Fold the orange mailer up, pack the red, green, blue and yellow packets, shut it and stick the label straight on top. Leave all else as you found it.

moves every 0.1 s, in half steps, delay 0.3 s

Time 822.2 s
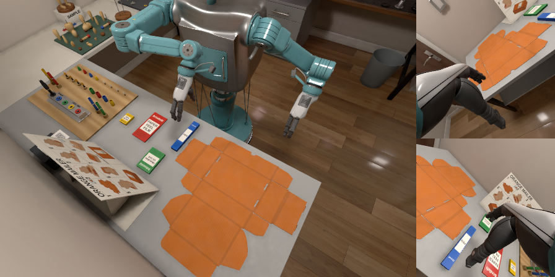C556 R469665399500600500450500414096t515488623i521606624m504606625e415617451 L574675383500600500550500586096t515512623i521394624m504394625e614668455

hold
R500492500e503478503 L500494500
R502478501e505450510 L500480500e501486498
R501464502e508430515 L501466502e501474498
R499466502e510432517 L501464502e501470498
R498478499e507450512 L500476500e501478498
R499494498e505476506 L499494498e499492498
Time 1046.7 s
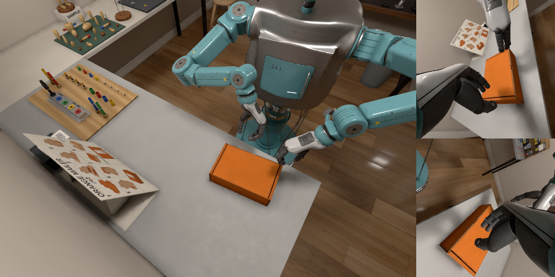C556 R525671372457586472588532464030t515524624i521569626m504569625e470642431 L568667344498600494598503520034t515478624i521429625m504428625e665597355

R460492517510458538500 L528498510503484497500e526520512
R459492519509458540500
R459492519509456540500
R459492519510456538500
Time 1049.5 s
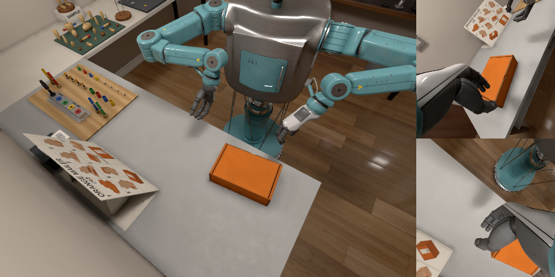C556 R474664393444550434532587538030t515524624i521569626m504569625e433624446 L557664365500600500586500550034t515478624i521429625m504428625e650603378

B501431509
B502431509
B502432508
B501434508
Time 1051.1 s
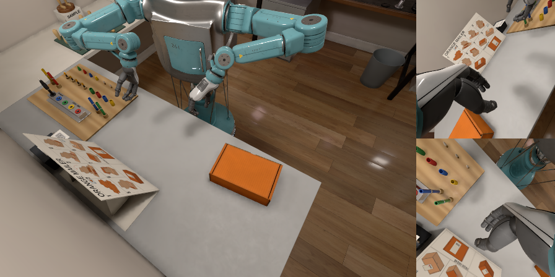C556 R399664420450550429530587540030t515524624i521569626m504569625e355624469 L484664399500600500582500557034t515478624i521429625m504428625e576603419

hold
hold
hold
R474502495
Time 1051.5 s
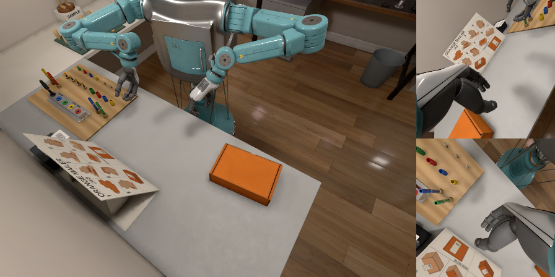C556 R399664420450550429529587540030t515524624i521569626m504569625e355624469 L485664398500600500582500557034t515478624i521429625m504428625e577603419

R445506490
R413510483
R392514479
R379514477
R378514477
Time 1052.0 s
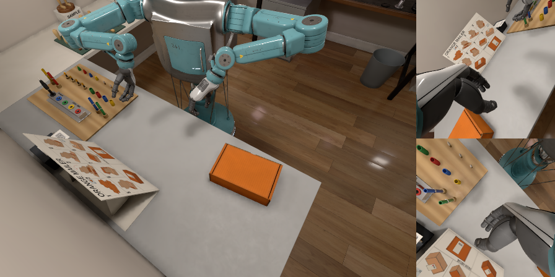C556 R391665418450550429529587541030t515524624i521569626m504569625e350624477 L485664398500600500582500557034t515478624i521429625m504428625e577603419

R378514477500498500500
R378514477
R379516477
R388522476499500502500
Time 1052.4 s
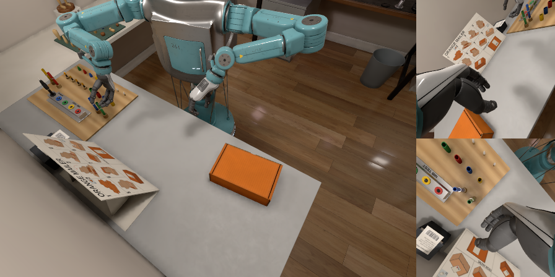C556 R366668413450550430530586541030t515524624i521569626m504569625e343624492 L485664399500600500582500557034t515478624i521429625m504428625e577603419

R411542468
R436560463e508516481
R463560469e509516476
R482544476
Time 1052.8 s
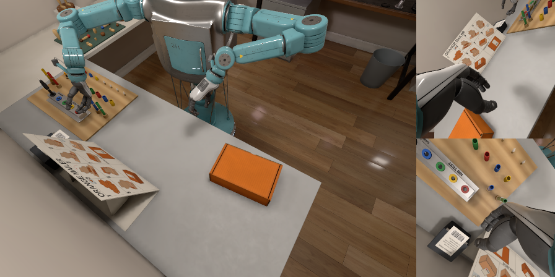C556 R341673408450550429529586541030t515524624i521569626m504569625e341626496 L485664399500600500582500557034t515478624i521429625m504428625e577603419

R496524486
hold
hold
R502500501
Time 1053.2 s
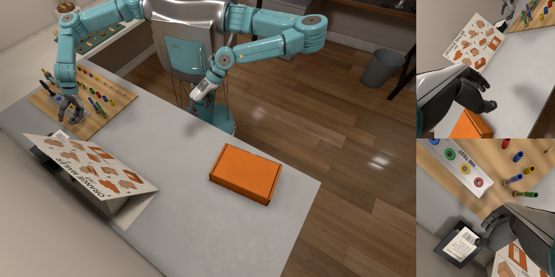C556 R333684402450550429529587541030t515524624i521569626m504569625e343629492 L485664398500600500582500557034t515478624i521429625m504428625e577603419

hold
hold
R496508493
R490516483
R484524475
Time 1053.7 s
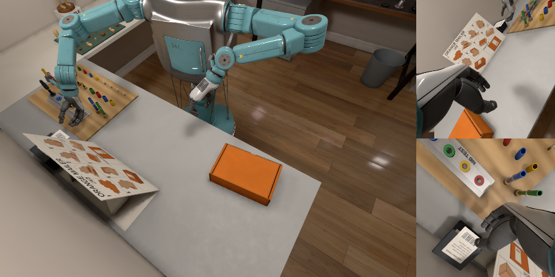C556 R333684402450550429529587541030t515524624i521569626m504569625e343629492 L485664398500600500582500557034t515478624i521429625m504428625e577603419

R482526470
R483524474
R486518477
R487514482
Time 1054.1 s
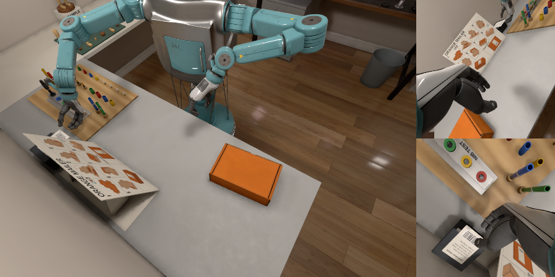C556 R331688398450550429529587541030t515524624i521569626m504569625e345631487 L485664398500600500582500557034t515478624i521429625m504428625e577603419

R489514482
R492512485
R495508490
R497504495
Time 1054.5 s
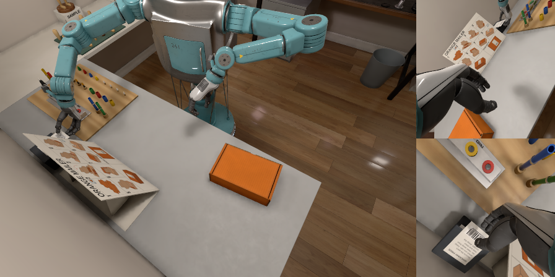C556 R328692393450550429529587541030t515524624i521569626m504569625e348633483 L485664399500600500582500557034t515478624i521429625m504428625e577603419

hold
hold
Rt500503500i500497500m500497500
Rt500505500i500494500m500495500
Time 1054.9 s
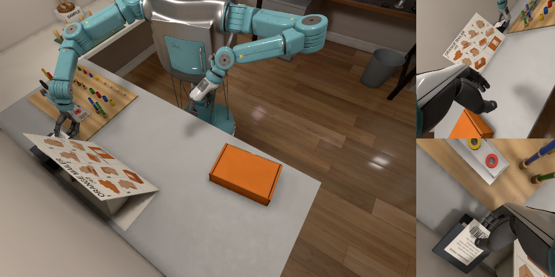C556 R327693391450550429529587541030t515524624i521569626m504569625e349633481 L485664399500600500582500557034t515478624i521429625m504428625e577603419

Rt500505500m500495500
Rt500505500i500494500m500495500
Rt500504500i500494500m500495500
Rt500504500i500494500m500495500
Rt500504500i500494500m500495500
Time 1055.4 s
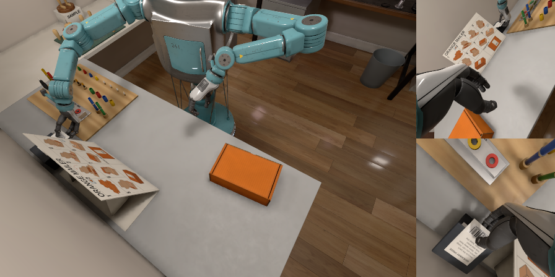C556 R327693391450550429529587541019t515529624i521563626m504564625e348633481 L485664399500600500582500557034t515478624i521429625m504428625e577603419

Rt500504500i500494500m500495500
Rt500504500i500494500m500495500
Rt500504500i500494500m500494500
Rt500504500m500494500
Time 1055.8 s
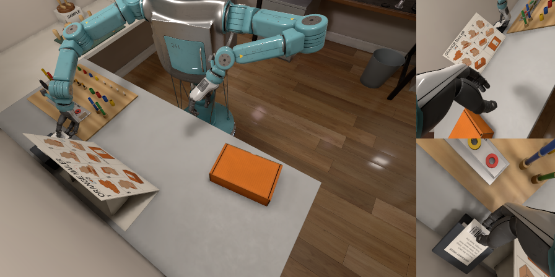C556 R327693391450550429529587541008t515534624i521556626m504558626e348633481 L485664398500600500582500557034t515478624i521429625m504428625e577603419

Rt500501500m500498500
Rt500504498i500496498m500500499
Rt500508497i500494497m500500498
hold
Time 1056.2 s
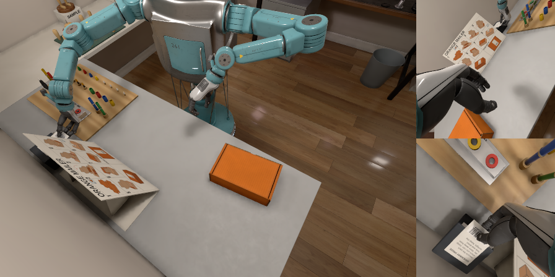C556 R327693391450550429529587541001t515536625i521552626m504552626e348633482 L485664399500600500582500557034t515478624i521429625m504428625e577603419

Rt500508498i500495499
Ri499495499m500499500
hold
hold
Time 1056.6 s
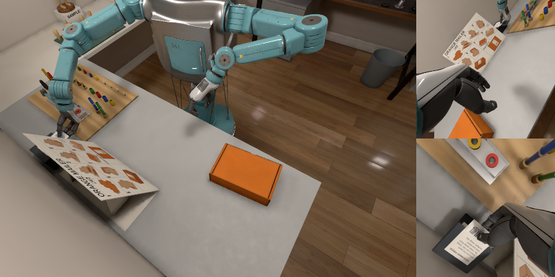C556 R327693391450550429529587541000t515537624i521550625m504552624e349633481 L485664398500600500582500557034t515478624i521429625m504428625e577603419

R500498500
R500492500t501509497
R500482500499498502500
R502470501497500503500
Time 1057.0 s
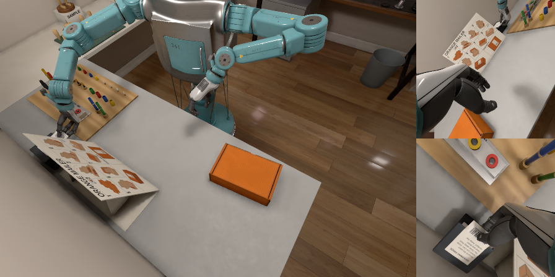C556 R327693391450550429529587541000t515536624i521549625m504551624e348633482 L485664399500600500582500557034t515478624i521429625m504428625e577603419

R503456505490500505500
R506444508485500508500
R511430518482500513500
R521422529479500515500m500498499
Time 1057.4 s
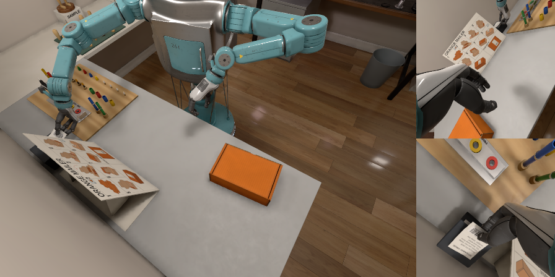C556 R327687391449546427527589538000t515538624i521549625m504551624e347631484 L485664398500600500582500557034t515478624i521429625m504428625e577603419

R536434548482498511500
R550452565490496507500
R559466576495494503500e483480566
R562474581498494501500e488482563
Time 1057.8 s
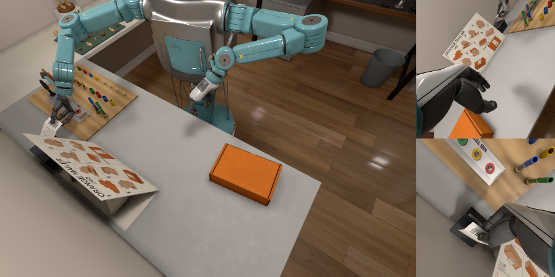C556 R331671398446531422518595526000t515538624i521549625m504551624e342627495 L485664398500600500582500557034t515478624i521429625m504428625e577603419

R564478581500494500500e491486558
R569480572500492500500e495488546
R576488541500490500500
R584496506500486500500
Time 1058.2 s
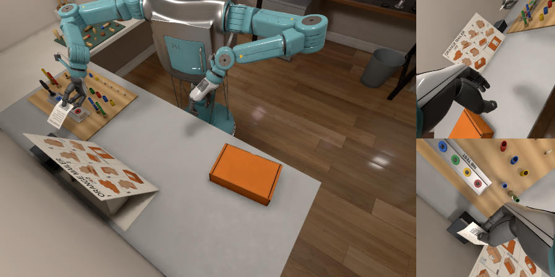C556 R345664414449528419515596523000t515538624i521549625m504551624e339624509 L485664399500600500582500557034t515478624i521429625m504428625e577603419

R592504477498482499500
R595508461498482501500
R596510455498482501500
R596510455496480499500
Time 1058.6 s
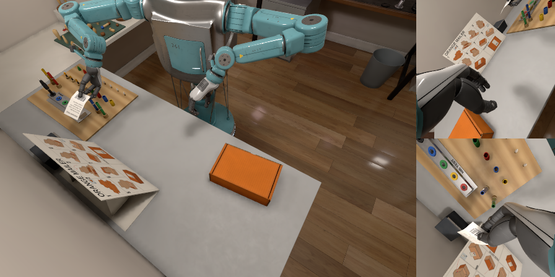C556 R362663417457526414512596523000t515538624i521549625m504551624e339624506 L485664398500600500582500557034t515478624i521429625m504428625e577603419

R596510455496480499500
R596508457498480501500e534510418
R596508455498480501500
R596508455496480501500
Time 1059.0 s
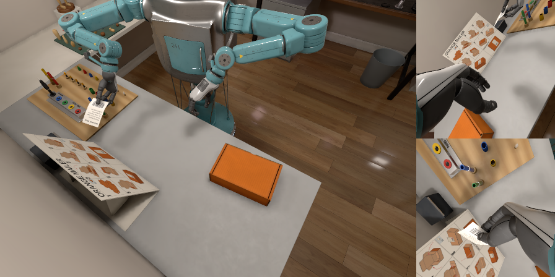C556 R383665408469524408509597522000t515538624i521549625m504551624e344628488 L485664399500600500582500557034t515478624i521429625m504428625e577603419

R596510457496480501500
R596508457496480501500
R596508455496480501500
R596508455498480501500
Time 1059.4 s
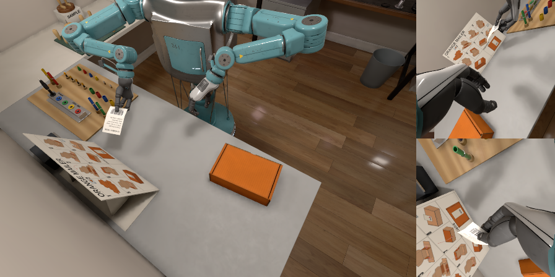C556 R405667398482522404505598521000t515538624i521549625m504551624e354631472 L485664399500600500582500557034t515478624i521429625m504428625e577603419

R594508456498480501500
R591508458496482499500
R575506465496484499500
R555504476498488501500
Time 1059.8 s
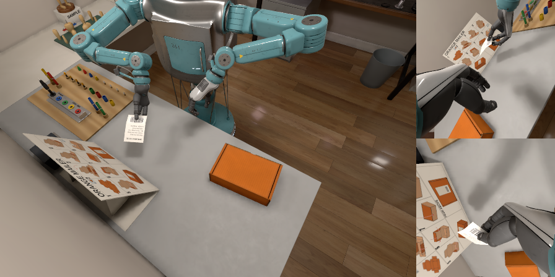C556 R426668389496519402501598519000t515538624i521549625m504551624e367633459 L485664398500600500582500557034t515478624i521429625m504428625e577603419

R529502487
hold
hold
hold
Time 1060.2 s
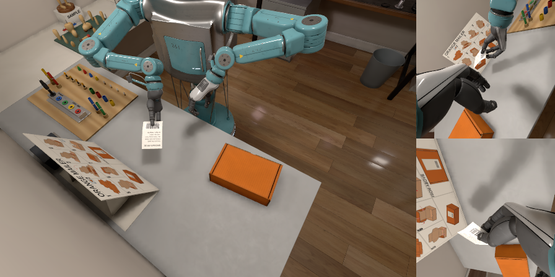C556 R438669383504517402499598517000t515538624i521549625m504551624e376634453 L485664398500600500582500557034t515478624i521429625m504428625e577603419

B500502499
B499506497
B497512495
B496519492
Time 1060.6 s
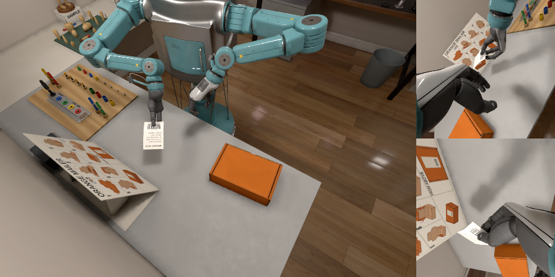C556 R438669383504517402499598517000t515538624i521549625m504551624e376634453 L485664398500600500582500557034t515478624i521429625m504428625e577603419

B495526489
B493532486
Rt502507498m500497499 B492537483
B491542481
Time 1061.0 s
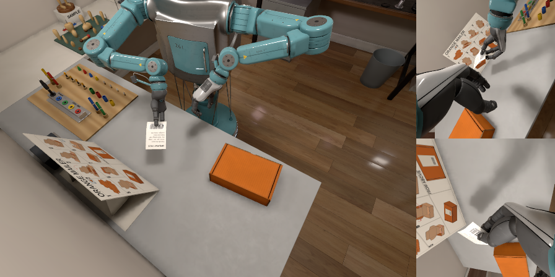C556 R443669383502517402499598517000t515538624i521549625m504551624e382634454 L490664397500600500584500555034t515478624i521429625m504428625e582603415

B490548479
B490553477
B489557475
B488560474
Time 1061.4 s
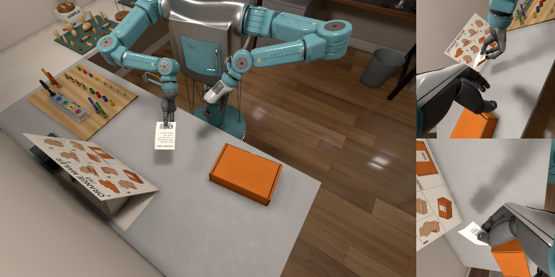C556 R454669382496517402500598517000t515537624i521549625m504550624e397634457 L501664394500600500587500550034t515478624i521429625m504428625e595603406

B488563472
B487566471
B487568470
B487569469
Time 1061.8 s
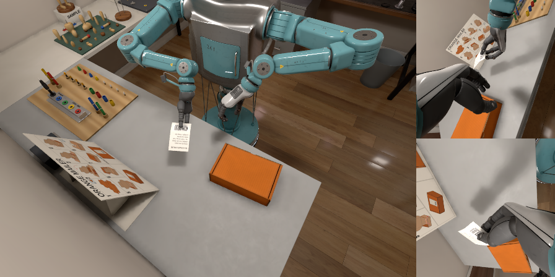C556 R470669380488517402502598517000t515537624i521549625m504550624e419634459 L518664387500600500590500543034t515478624i521429625m504428625e612603393

B487570469
B486570469
B486570469
B487569469
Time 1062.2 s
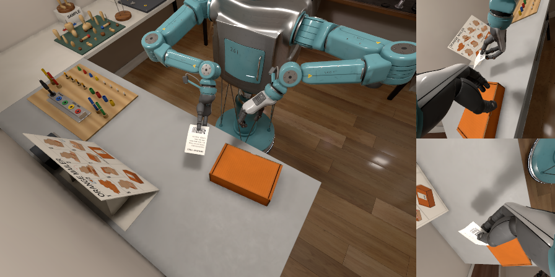C556 R488669375479517404503598517000t515537624i521549625m504550624e445634459 L536664378500600500594500534034t515478624i521429625m504428625e631603375

B487568470
B487565471
B488562472
B489559474
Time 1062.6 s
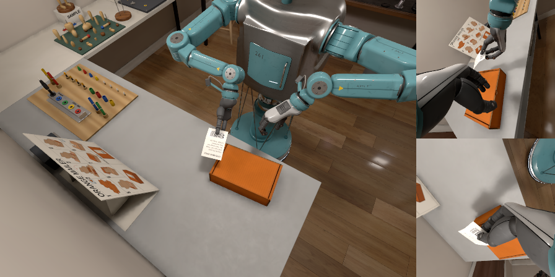C556 R505669369470517406505598517000t515537624i521549625m504550624e470634456 L554664368500600500597500525034t515478624i521429625m504428625e647603355

B489556476
B490551478
B491546479
B491541481
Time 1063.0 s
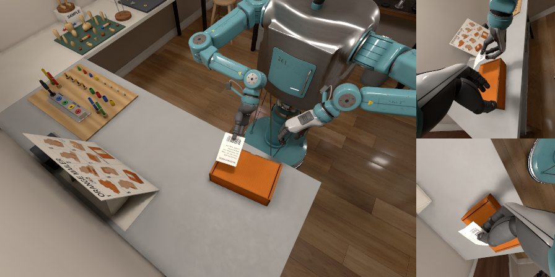C556 R520669362463517409506598516000t515537624i521549625m504550624e492634452 L568665357500600500598500517034t515478624i521429625m504428625e660603337

B492536484
B494530487
B495523490
B496517492
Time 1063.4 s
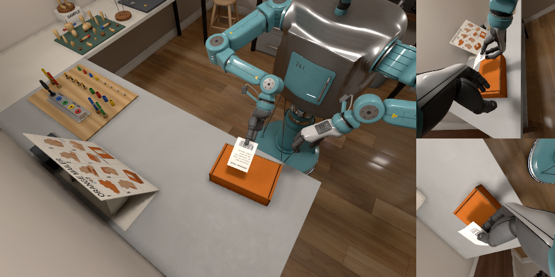C556 R530669357457517411507598516000t515537624i521549625m504550624e507634449 L578664349500600500599500512034t515478624i521429625m504428625e668603324

B498511495
hold
hold
hold
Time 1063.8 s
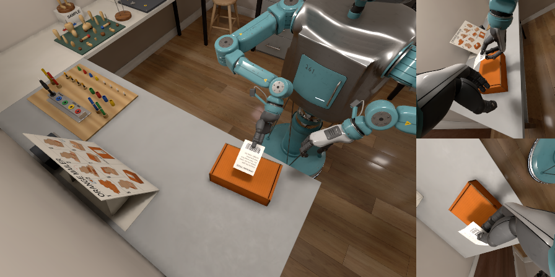C556 R534669355455517412508598516000t515537624i521549625m504550624e513634447 L582664345500600500600500509034t515478624i521429625m504428625e672603318

hold
hold
hold
hold
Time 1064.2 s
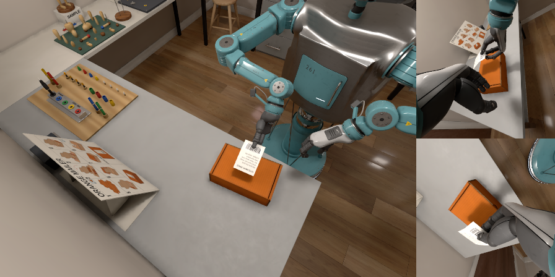C556 R533669355455517412508598516000t515537624i521549625m504550624e513634447 L582664345500600500600500509034t515478624i521429625m504428625e672603318

R495516490505500497500 L478502496500506500500
R487532480510502495500t500507498 L453506490500512500500
R486546477515502492500 L425512486500520500500
R489550482520500489500 L407512483500526500500
R494542492525500486500 L397512482500528500500
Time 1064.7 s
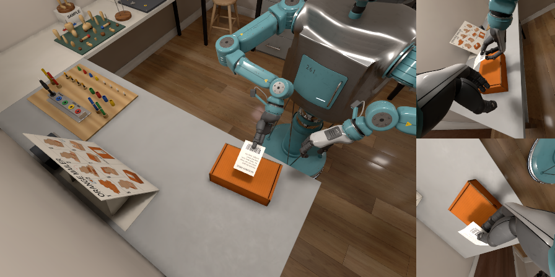C556 R533671353455520413509598518000t515537624i521549625m504550624e514635445 L579665345500600500600500506034t515478624i521429625m504428625e667602317

R498530499527500485500 L395514482500528500500e403500505
R501518502524500488500 L395514482499528502500e401512511
R499512502517500490500 L395514480499528502500
R502506501510500495500 L395514480499528502500
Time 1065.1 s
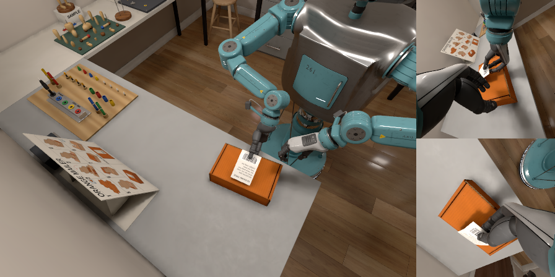C556 R531681351457537418517593533000t515537624i521549625m504550624e517636441 L559668341501600500599499487034t515478624i521429625m504428625e647601317

L397516481499528502500
L407522483499526502500
L422534488499520502500
L454554493499512502500
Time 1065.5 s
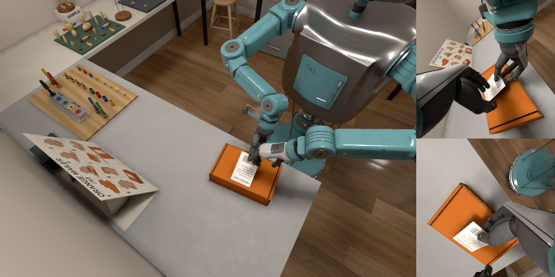C556 R531684351460549423522587543000t515537624i521549625m504550624e519635439 L537671337501600500594500467034t515478624i521429625m504428625e625610321

L482566497e475538516
L497562497498502501500
L501550498
L501538498
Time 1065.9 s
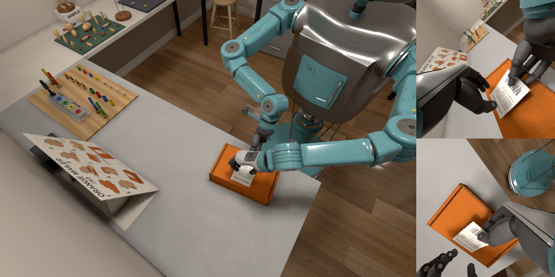C556 R531684351459548423522587543000t515537624i521549625m504550624e519635439 L523680336500600501589500455034t515478624i521429625m504428625e613621328

L500530500
L500522500
L500520500
hold
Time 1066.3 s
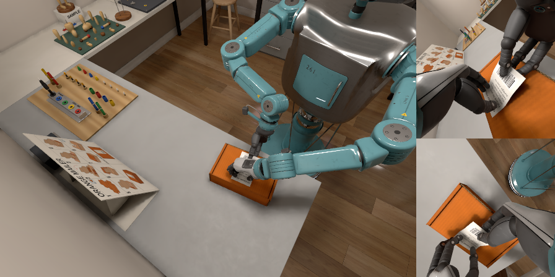C556 R531684351459548422522587543000t515537624i521549625m504550624e518635439 L523690335500600500589500455034t515478624i521429625m504428625e612626329

hold
Li500499500
hold
Rt501505499i500497499 Li501498500m499499501
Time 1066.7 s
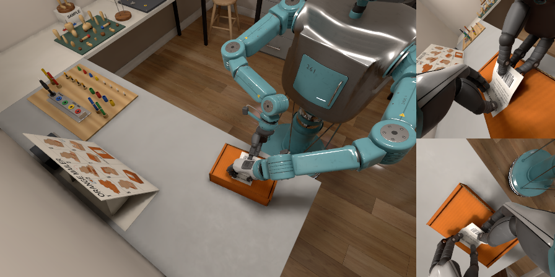C556 R531684351459548423522588543000t515537624i521549625m504550624e519635439 L522690335499600500589500455035t515479624i521429625m504429625e612626329

Rt500502500i500499500m500499500 L504520499m499498501
Rt500499500i500501500m500501500 L504522499t500498500
Rt500499500m500502500 Lt500498500m500498501
R498500499t500498500i500504501m500502500
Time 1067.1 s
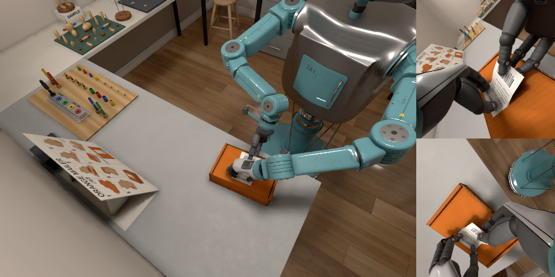C556 R531684351459548422522587543000t515537624i521549625m504550624e519635439 L522690335500600500589500455035t515479624i521429625m504429625e612626329

R499500502t500498500m500503500 Lt500498500i499500500
R501500504t500495499i500510501m500507500
R502500507t500490500i500518499m500513501 Lt500497500m500498501
R504500509t500492500i500520497m500512501
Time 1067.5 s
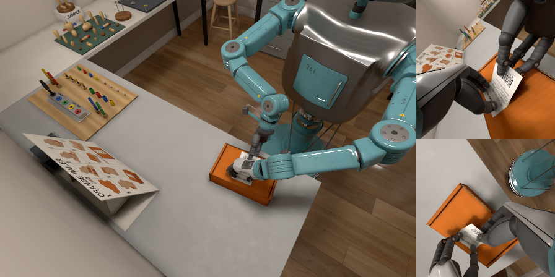C556 R531684351459548422522588543001t515535625i521549625m504552624e518635439 L522690335499600499589500455036t515479624i522428625m504429625e612626329

R507500512t500496500i500517496m500509501 Li500500501m500497502
R506500514i500509499
R508500515i500498502
R510500517i500493502m501499498 L503524497
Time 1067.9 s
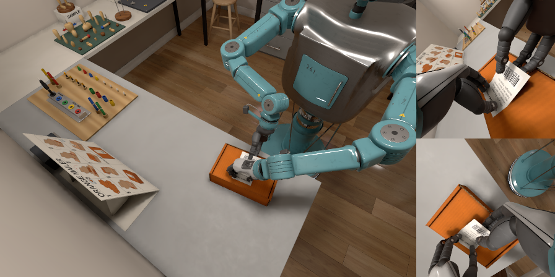C556 R532684353459548422522588543025t515526625i521567624m504566626e518635440 L522690335499600499589500455036t515479624i521428625m504429625e612626329

R513500520m501498497 Lt498497500
R514500525t500501500m500497497
R512500524i500498500m500498499
R510500522m500499501 Lt497502501i500500499
